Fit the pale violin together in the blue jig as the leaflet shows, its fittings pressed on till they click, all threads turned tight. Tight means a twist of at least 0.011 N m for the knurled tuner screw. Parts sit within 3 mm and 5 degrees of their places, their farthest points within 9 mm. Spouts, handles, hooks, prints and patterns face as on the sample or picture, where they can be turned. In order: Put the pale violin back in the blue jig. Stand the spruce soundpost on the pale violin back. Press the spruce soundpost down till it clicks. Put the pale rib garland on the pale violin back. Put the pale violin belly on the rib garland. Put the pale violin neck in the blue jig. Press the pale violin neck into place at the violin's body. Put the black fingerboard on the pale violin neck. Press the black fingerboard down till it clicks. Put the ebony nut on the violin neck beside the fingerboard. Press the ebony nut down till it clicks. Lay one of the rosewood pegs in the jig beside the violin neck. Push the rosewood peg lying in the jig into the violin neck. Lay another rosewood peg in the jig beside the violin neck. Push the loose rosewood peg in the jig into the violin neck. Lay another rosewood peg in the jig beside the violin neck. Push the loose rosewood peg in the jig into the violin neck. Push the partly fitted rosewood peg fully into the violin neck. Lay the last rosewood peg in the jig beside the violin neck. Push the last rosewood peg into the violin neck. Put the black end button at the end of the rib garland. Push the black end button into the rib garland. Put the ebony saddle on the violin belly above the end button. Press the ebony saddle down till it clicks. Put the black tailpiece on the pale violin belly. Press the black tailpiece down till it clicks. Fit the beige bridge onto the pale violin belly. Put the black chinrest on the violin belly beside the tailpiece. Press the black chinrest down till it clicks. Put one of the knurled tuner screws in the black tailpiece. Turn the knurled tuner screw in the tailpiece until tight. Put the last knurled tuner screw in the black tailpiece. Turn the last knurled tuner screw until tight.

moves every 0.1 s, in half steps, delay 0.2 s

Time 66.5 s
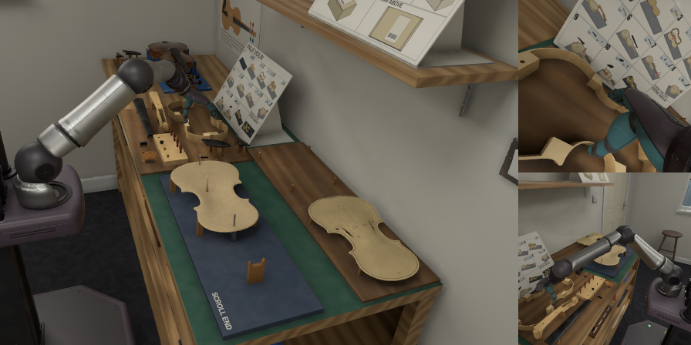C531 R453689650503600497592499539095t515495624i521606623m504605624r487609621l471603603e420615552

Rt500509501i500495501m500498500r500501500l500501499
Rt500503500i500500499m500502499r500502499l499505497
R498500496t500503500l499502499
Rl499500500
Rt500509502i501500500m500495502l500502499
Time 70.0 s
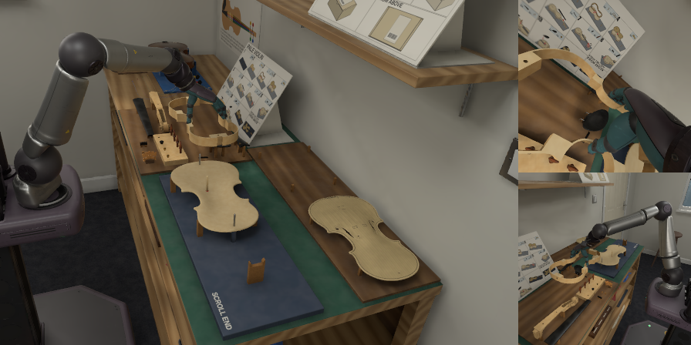C531 R465661587503600498592498539096t515496625i521608622m504606625r488610620l472601604e401585498

R529498349e436492426
R529500349t500555493m501479501r499491503e445500422
R529500349e454508420
R531500350e462518413
R531500350r500489503e469526408
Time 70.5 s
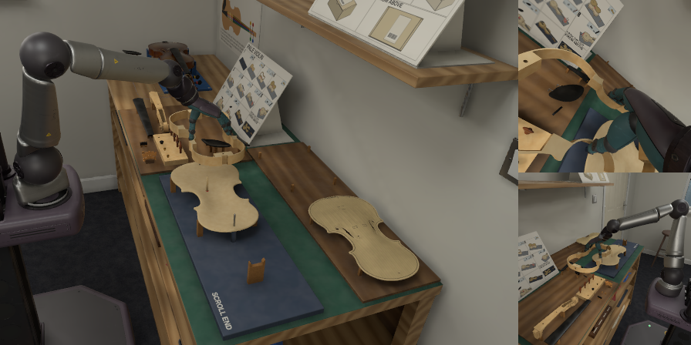C531 R471661558503600498592498539096t515497624i521608622m504606625r487610620l472601604e389583483

R529500349e472534403
R528500350e475540403
R528500353e477546407
R527500365498500499500e480546417
R522502379e482544429
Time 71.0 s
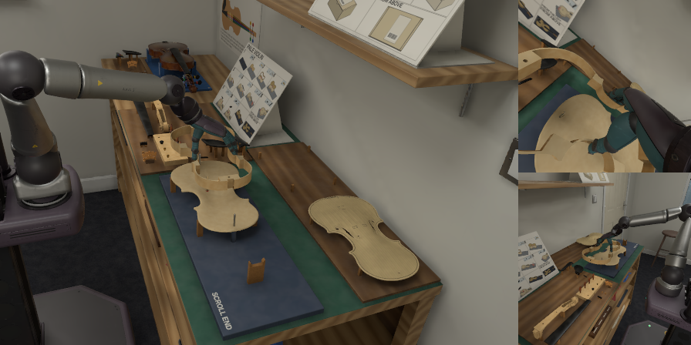C531 R478662528503600498592498539096t515497624i521608622m504606625r488610620l472601604e383590464

R517502406e487534446
R513500433e492526462
R506500461
hold
R501498493
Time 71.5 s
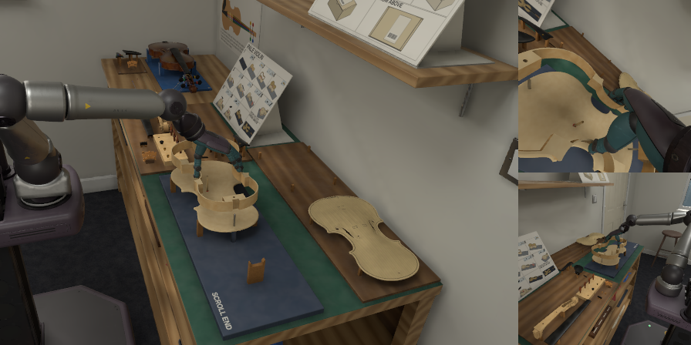C531 R481662510503600497592498539096t515497624i521608622m504606625r488610620l472601604e380597453

hold
hold
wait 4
R497500503
Rt501554493i500470505m500480500r500488503
R497500503
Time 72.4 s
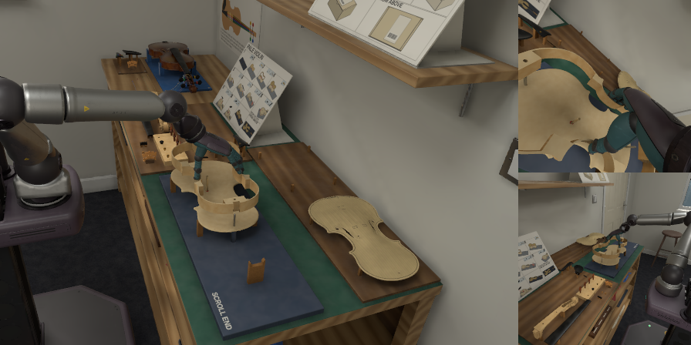C531 R482662509503600497592498539096t515497624i521608622m504606625r488610620l472601604e380597453

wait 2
R500504500502500501500
R500510500502498504500
R500514500
R500514500
R498512499
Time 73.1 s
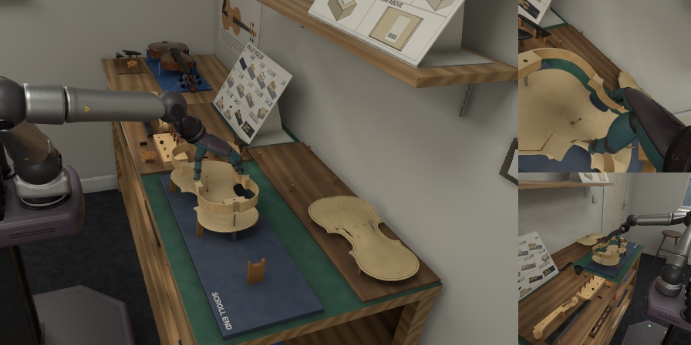C531 R481663509502600498592499539096t515496624i521608622m504606625r487610620l472601604e381598452

R498512499
R497514500
R497518500
R499524502
R499530502
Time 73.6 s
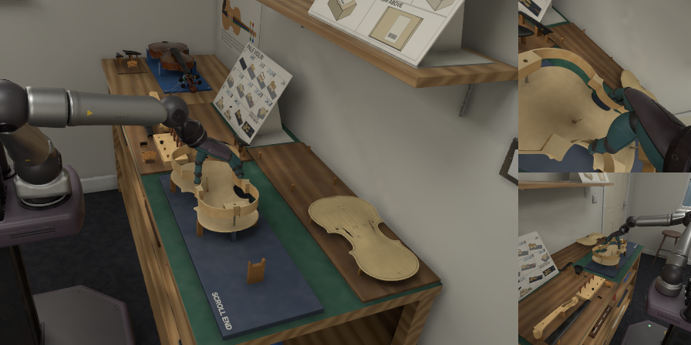C531 R482666509502600498592499539096t515496624i520608622m504606625r487610620l472601604e382598452

R499532502
R497528500
R497524500
R497518500
hold
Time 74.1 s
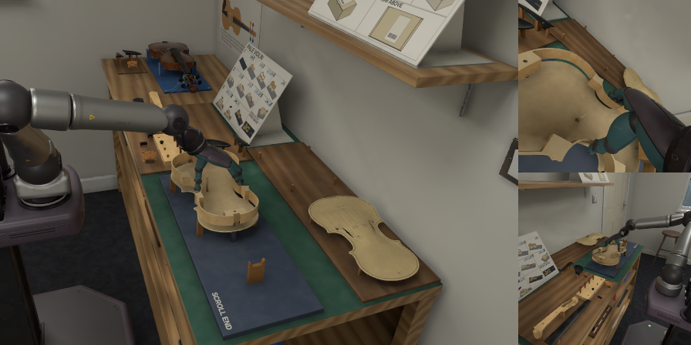C531 R482672509501600498592500540096t515496624i520608622m504606625r487610620l472601604e383598452

hold
hold
R499500502i501469504
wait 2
Rt500541499i500478505m501485501r499491503
R500498503t500514502i500493503m500495501r500497501
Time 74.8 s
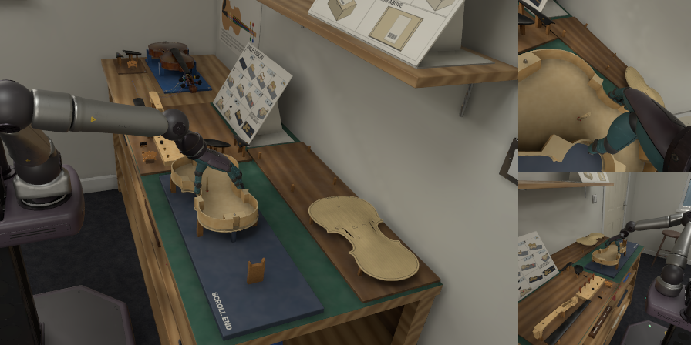C531 R482674509501600498592499539096t514496624i521607622m504606625r487609620l472601604e384598452

R503498503t500499500i500501499m500501500r500501499l500501500
Rt500497500i500503498m500504499r500504498l500502499
Rt500496500i500505497m500506498r500506497l500504497
Rt501487495i500512493m500507496r500507495l500509494
Rt501486494i500507496r500502498
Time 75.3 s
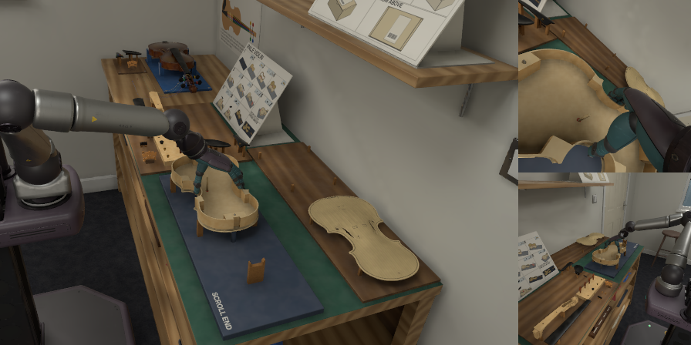C531 R482674509501600498592499539096t514491624i520611620m504609624r487613618l472603603e384598453

R499500502t501490495i501501500m500502499r500499501
Rt500498499i501494504
Rt501501501r500498501
Rt502502500i500497502
Rt500502500
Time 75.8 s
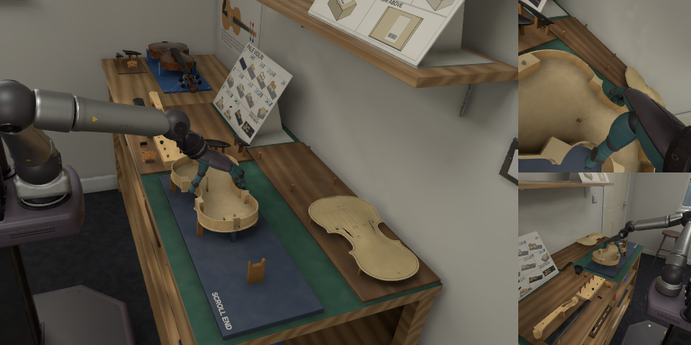C531 R482674510501600498592499539096t515479619i521614619m504614621r487614618l472610598e385598453

R498496499
R498488499
R497476500
R497458500e491502495
R499444502
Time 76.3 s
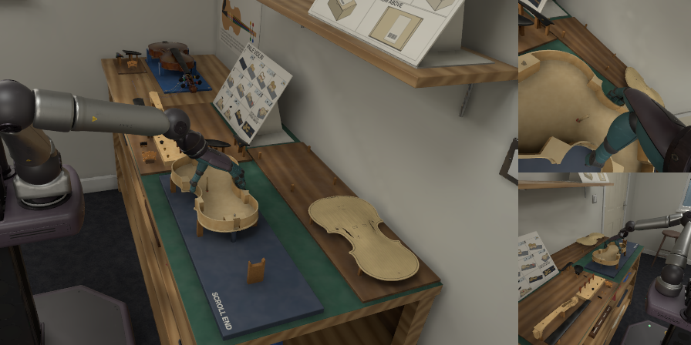C531 R482673509501600498592500540096t515481619i521613620m504614621r487613617l472610598e384598453

R498444499
R500454500
R499470502
hold
hold
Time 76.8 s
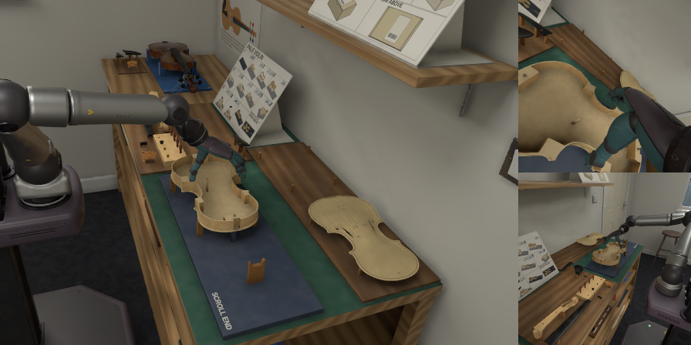C531 R482663509501600498592499539096t515481619i521613620m504614621r487614617l472610598e382598452

hold
hold
B500499500
B500494500
B501484500
B502472500
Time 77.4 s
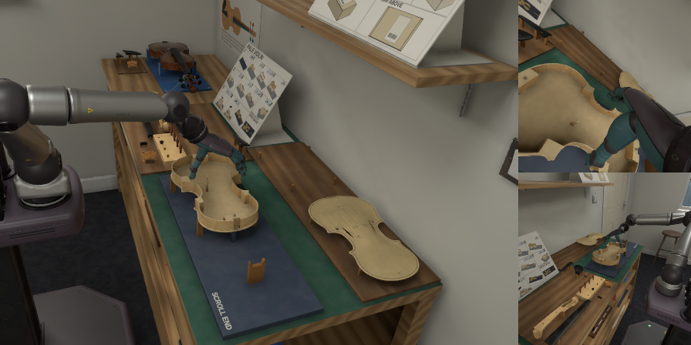C531 R482663509501600498592499539096t515481619i521613620m504614621r487614617l472610598e382598452

B502460500
B502451500
B503445500
B504440500
B504436500
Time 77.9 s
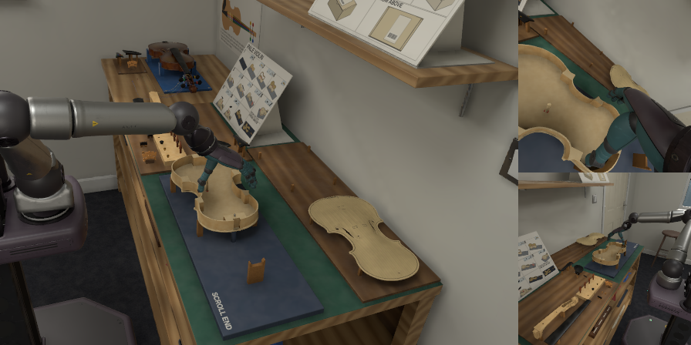C531 R492663489501600498592499539096t515481619i521613620m504614621r487614617l472610598e392598432

B504435500
B503436500
B503440500
R497498500 B503445500
B503453500
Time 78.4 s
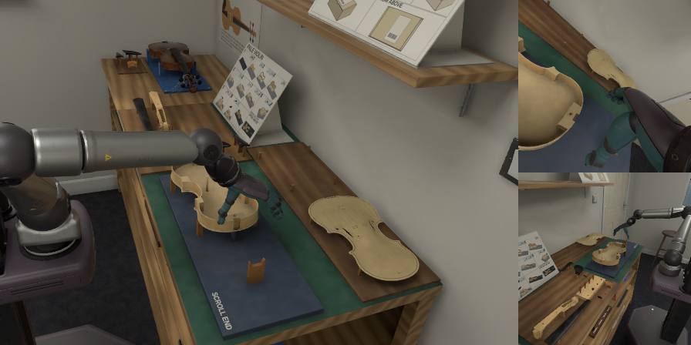C531 R508663457501600498592499539096t515481619i521613620m504614621r487614617l472610598e408598400

B502461500
B502471500
B501483500
B500494499
hold
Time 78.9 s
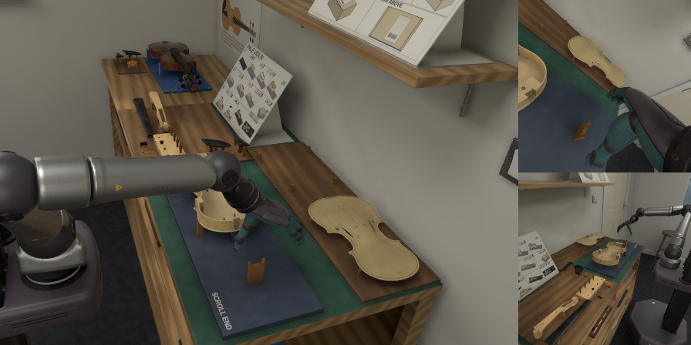C531 R517663440501600498592499539096t515481619i521613620m504614621r487614617l472610598e416598383

hold
hold
hold
hold
hold
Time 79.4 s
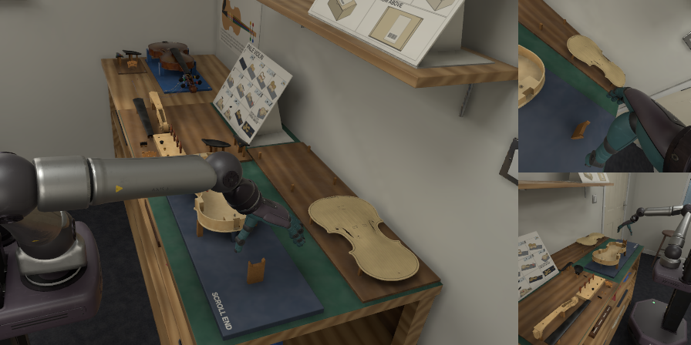C531 R516663440501600498592499539096t515481619i521613620m504614621r487614617l472610598e416598383

hold
R497500500e503494500
Re503484500
Re506474499
Re508468499
Re508468499
R500498500
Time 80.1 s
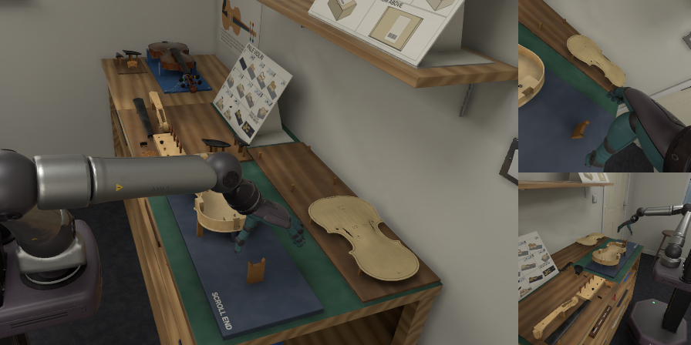C531 R516663440501600498592500539096t515481619i521613620m504614621r487614617l472610598e417595383

Re504484501
hold
hold
hold
hold
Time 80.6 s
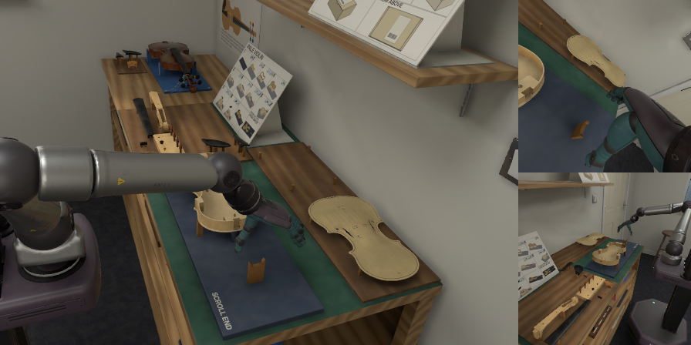C531 R516663440501600498592500539096t515481619i521613620m504614621r487614617l472610598e417591383

R508496506t500496498i500503498m500503498r500503498l500504497
R520494516
R540490530
R560490543
R583490556500500497500e588508537
R597492568e605516546
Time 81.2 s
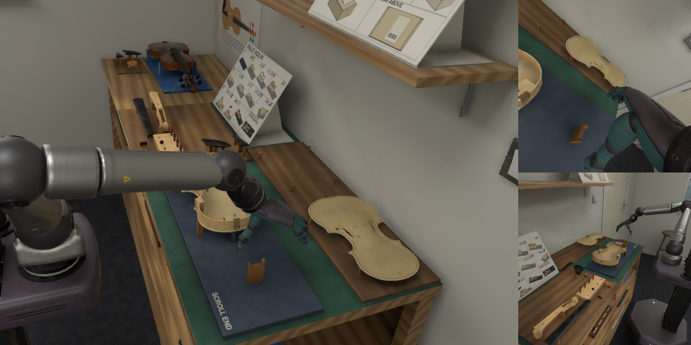C531 R520662442501600498592500539096t515478617i521616618m504617620r487616616l472614596e423591385

R608496576e614524553
R614498579498502496500e616532560
R615498580e614540566
R615498580e610546571
R613498580498500496500e605552577
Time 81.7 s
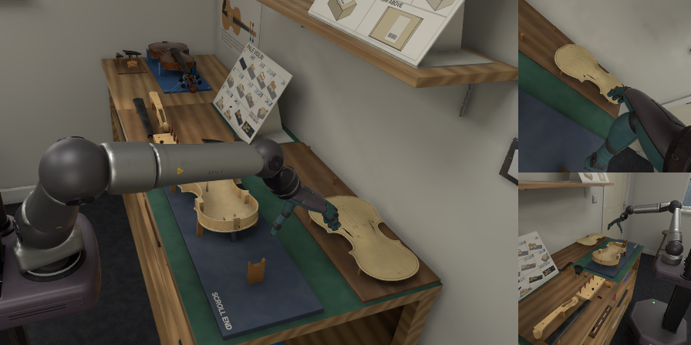C531 R541661456502600498592499539096t515478617i521616618m504617620r487616616l472614595e446596395

R613502580499500494500e603558583
R612510577e598566589
R611524576e593574595
R603546570e584580596
R592568564e574586590
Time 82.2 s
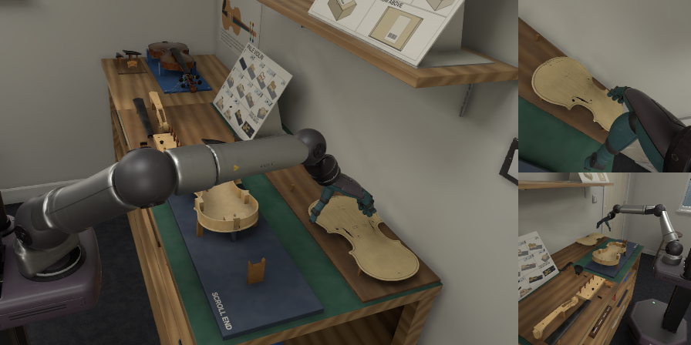C531 R564661472504600497592497539096t515478617i521616618m504617620r487616616l472614595e466608412

R572580550498502496500e559580573
R554582538e545570556
R535570523e530554537
R522552515e518538525
R512532507
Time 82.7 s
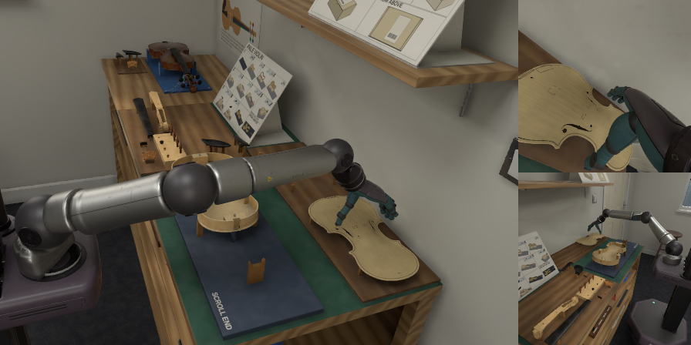C531 R580675483505600497592497538096t515478617i521616618m504617620r487616615l472614595e478623426

hold
hold
hold
hold
hold
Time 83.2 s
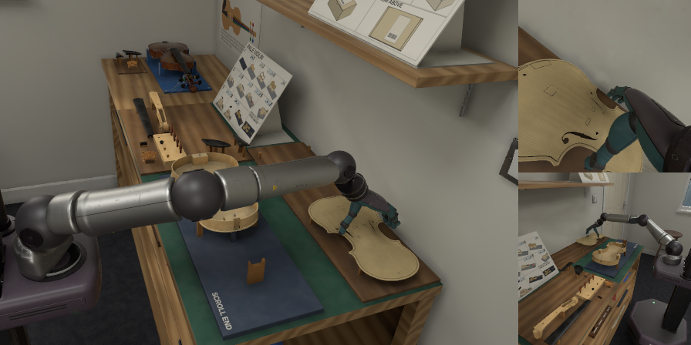C531 R583681484506600496592496538096t515478617i521616618m504617620r487616615l472614595e479626427

hold
R498506499
R500516497501498498500
R501528496
R501536496
R501536496
R501532498
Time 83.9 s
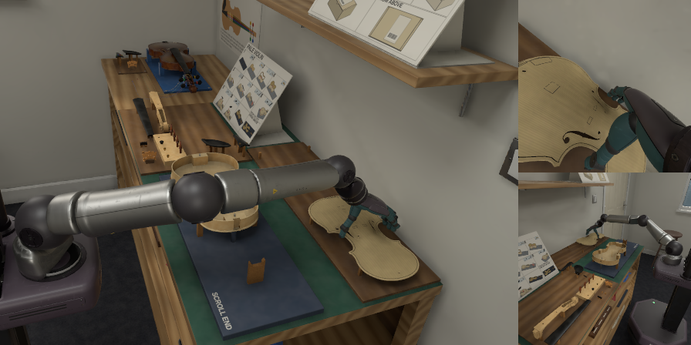C531 R583684484506600497592495539096t515478617i521616618m504617620r487616615l472614595e480627427

R500528497
R500522500
R498514499
hold
R497502500
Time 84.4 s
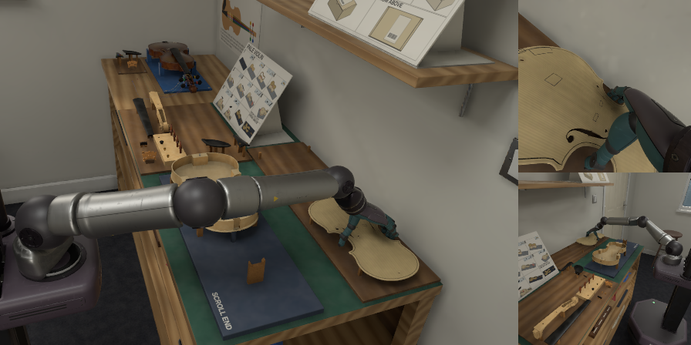C531 R584690484506600497592495539096t515478617i521616618m504617620r487616615l472614595e480629426

Rt500503502i500497502m500497502r500497502l500497502
Rt500510504i500495502m500496501
Rt500503501i500497501m500497501
Rt500510503i500495502m500496501
Rt500497499i500501500m500500501
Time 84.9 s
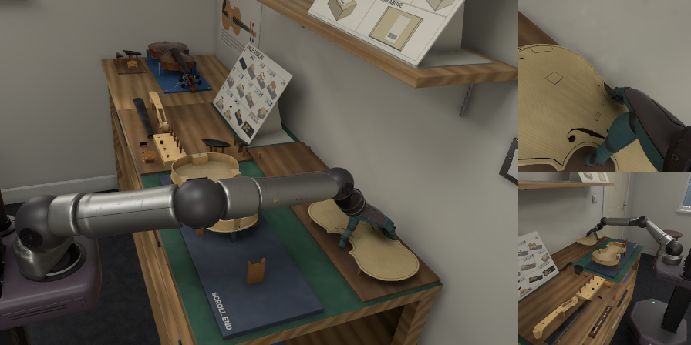C531 R584691484506600497592495539096t515484620i521612620m504613621r487614617l472611597e480629426

Rt500508502i500497501m500498500r500498502l500497502
Rt500519504i499491503m500495501r500496503l500496503
Rt501534504i499482505m500489502r500495503l500496504
Rt501536502i499479505m500489502r500492502
Rt501540499i500473505m500491501r500489503
Rt501540499i500472505m500492501
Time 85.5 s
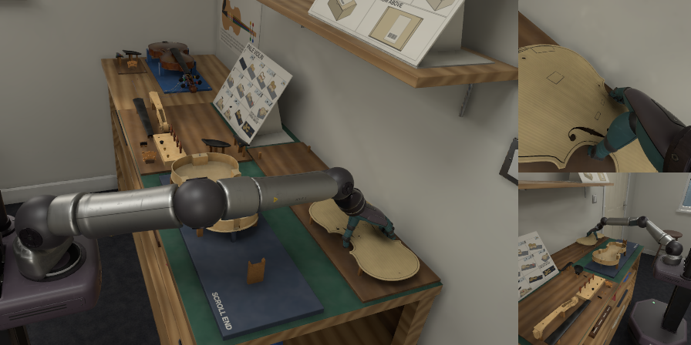C531 R584691484507600497592495539096t516495623i520610621m504605623r488612619l472606601e480629426

Rt500537499r500491502
hold
R497498497t499539499
R494498498i501472505m501492501r499493502
Rt499531500i501479505m501494501r498496501
R494500498t499520502i501486505m500496501r499497501
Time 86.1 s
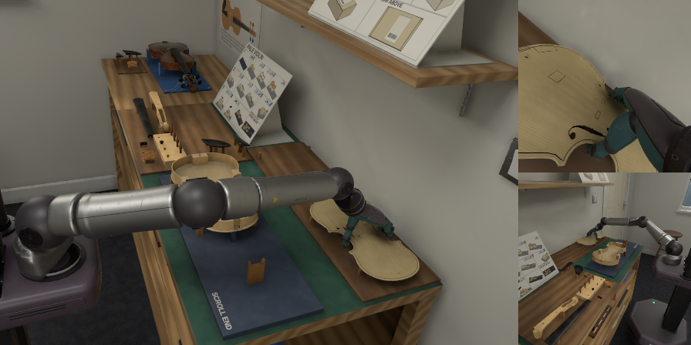C531 R584690484506600497592495539096t516496623i520610620m504605623r489610619l473604602e480629426

R494500498t499510502i501502500m500505500r499501500
R494502498t500524501i500493503m500499501r499498501
R494500498t501543497i500480505m501491501r500494502
R494500498t503558490i500468508m501482502r500489503
Ri500467508
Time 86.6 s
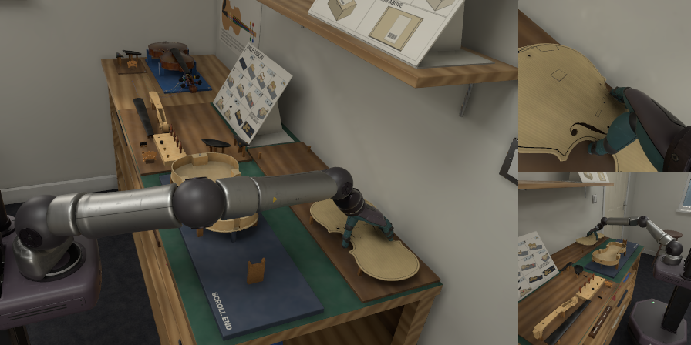C531 R583690483506600497592496539096t516499624i520617618m504611623r488615618l473604602e480629426

Rt501549492i500469508m501483502
Rt500543494i501475507m501485502r499491503
Rt501547493i501470508m501484502
Rt501551490i501467508m501482502r499490503
Rt501552489i500466508
hold
R498500499t501551490i501466508
Rt500549491i501467508m501482502
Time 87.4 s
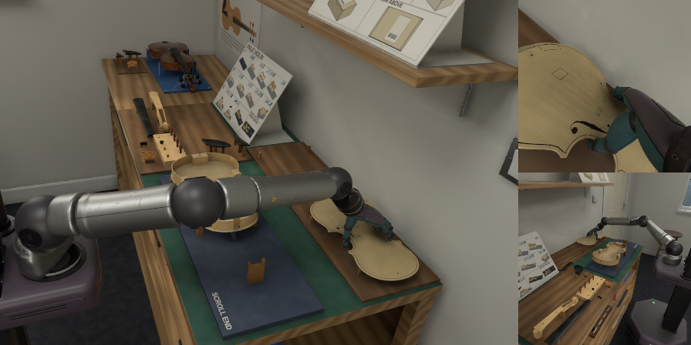C531 R582690483506600497592496539096t517502624i520618617m503612622r489615617l473604602e480628425

Rt500547492i501469508m501483502
Rt499546492i501467508r499490503
hold
R498498499
R498488499
R496472499
R483448502
R465424508i501466508l499502499
R440406514e468434476
R418400519t498547491i501465508e456420472
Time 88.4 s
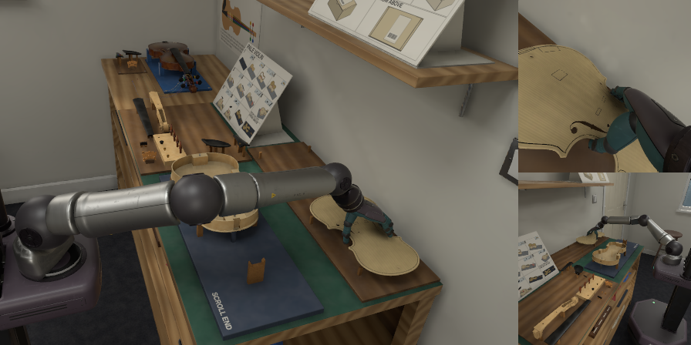C531 R580684483506600497592495539096t517502624i520617617m503612622r489615617l472605602e478624424

R397410525502498501500
R381428527
R367454532
R360474534
R357490534502500501500e428418488
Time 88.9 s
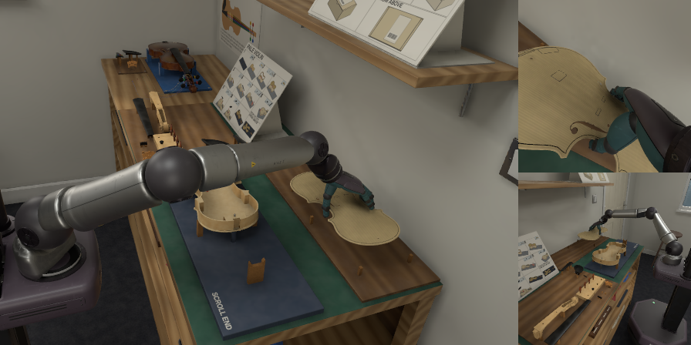C531 R561668488507600498592495539096t516503624i520617617m503612622r489616616l472606601e466606418

R356496533t498546492m502483502r498489504l500499500e425424494
R354500531e425430501
R353500533
R354500534500500503500t499547491i501463508r498488504l500501500
R354498534t500549490i501462508
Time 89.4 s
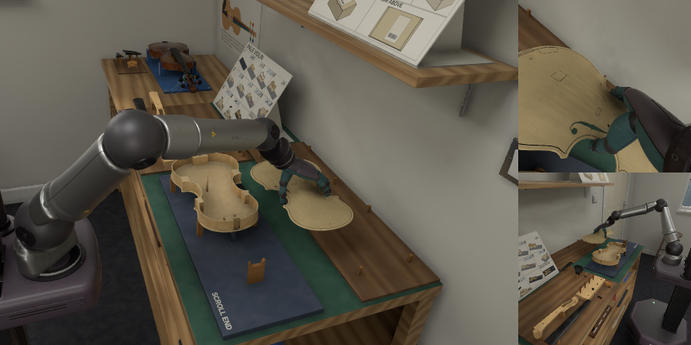C531 R532667495507600498592495539096t516502624i520617617m504611622r489616616l472606601e451590418

R356500533e416444522
R356500533502498501500
R356500533
R357500534503498503500
R368500530e411462531
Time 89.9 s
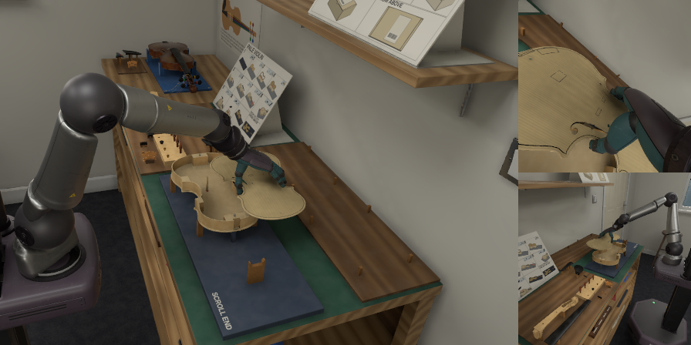C531 R504667503506600499592495540096t516503624i520617617m504612622r489616616l472607601e433578423

R385500525e419470527
R411500518e437480521
R433500513
R461500507
hold
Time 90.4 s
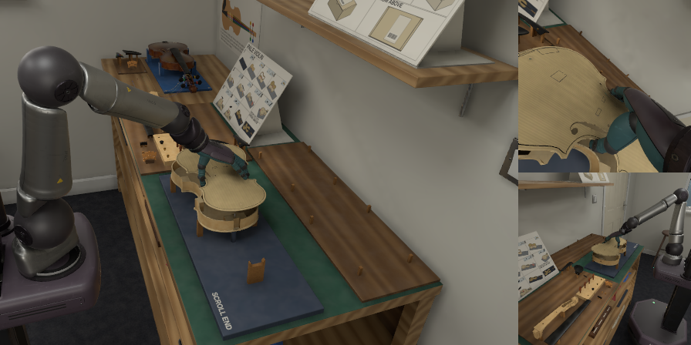C531 R482667508505600500592495540096t516503624i521617617m504612622r489616616l472607601e417571428

Rt500548491i500461508r498487505
hold
hold
Rt500549490i501460508r498485505l500499500
hold
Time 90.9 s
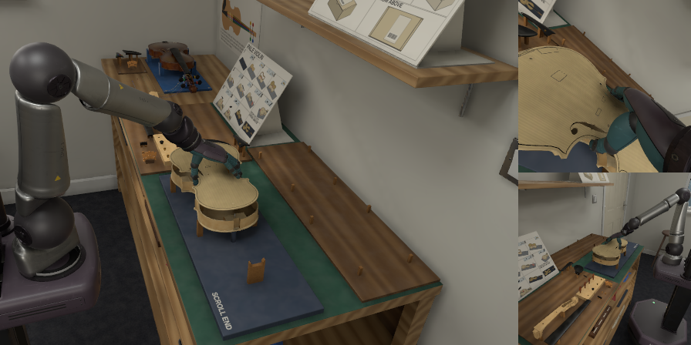C531 R480667509505600500591495540096t516502624i520617617m504611622r489615617l472606601e415571429

hold
R501506498
R503514497500498503500
R504522498
R504524498500498503500
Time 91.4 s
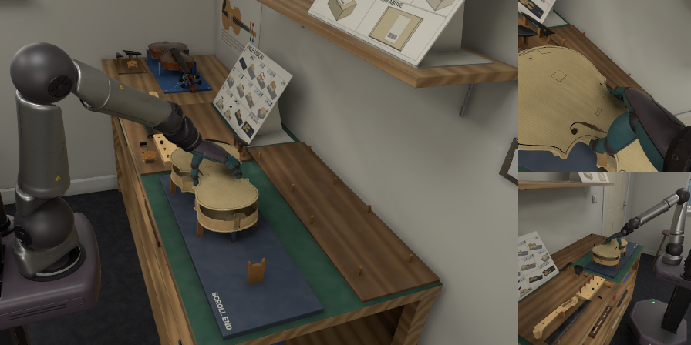C531 R480668509505600500591496540096t516502624i520617617m504611622r489615617l472605601e416571429

R503522500500498503500t501550490i501459508
R501518498
R500514497
R500514497
R498512499
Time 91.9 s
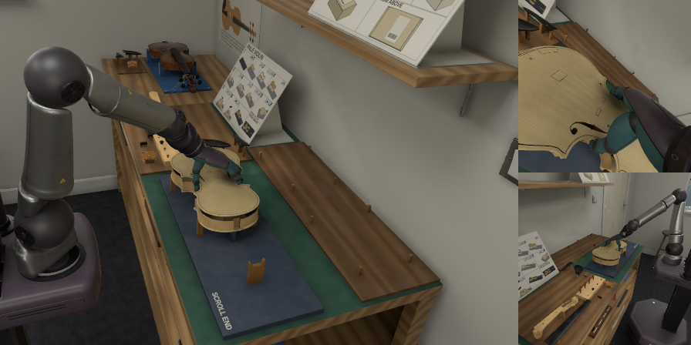C531 R480672509503600500591497542096t516502624i521617617m504612622r489615617l472605601e421572429

R498510499
hold
R498500499
R498502499
R498506499
